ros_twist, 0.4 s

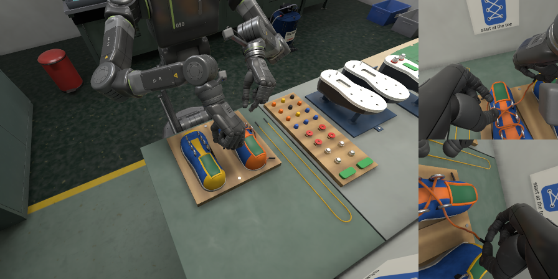R 641 -141 122, 21 -34 -92, 83 56 -2, 0, tips 18 38 107, 20 53 108, 6 44 64, -10 41 58, -22 41 52. L 562 -14 163, 25 -46 -85, -97 -13 -22, 4, tips 15 -33 125, 15 -60 126, 7 -44 75, -10 -41 66, -21 -39 60. Base. Camera 928 -312 604, -56 24 -80, 45 89 -4

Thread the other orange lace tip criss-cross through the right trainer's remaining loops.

right_twist: {linear: {x: 0.039, y: -0.041, z: 0.009}, angular: {x: -0.18, y: -0.15, z: -0.08}}
right_gripper: {position: 0.000}
right_thumb: {thumb_x: 0.000, thumb_y: 0.000, thumb_z: 0.000}
right_index: {index_x: 0.000, index_y: 0.000, index_z: 0.000}
right_middle: {middle_x: 0.000, middle_y: 0.000, middle_z: 0.000}
right_ring: {ring_x: 0.000, ring_y: 0.000, ring_z: 0.000}
right_little: {little_x: 0.000, little_y: 0.000, little_z: 0.000}
left_twist: {linear: {x: 0.000, y: 0.000, z: 0.000}, angular: {x: 0.00, y: 0.00, z: 0.00}}
left_gripper: {position: 0.004}
left_thumb: {thumb_x: 0.000, thumb_y: 0.000, thumb_z: 0.000}
left_index: {index_x: 0.000, index_y: 0.000, index_z: 0.000}
left_middle: {middle_x: 0.000, middle_y: 0.000, middle_z: 0.000}
left_ring: {ring_x: 0.000, ring_y: 0.000, ring_z: 0.000}
left_little: {little_x: 0.000, little_y: 0.000, little_z: 0.000}
cmd_vel: {linear: {x: 0.000, y: 0.000}, angular: {z: 0.000}}
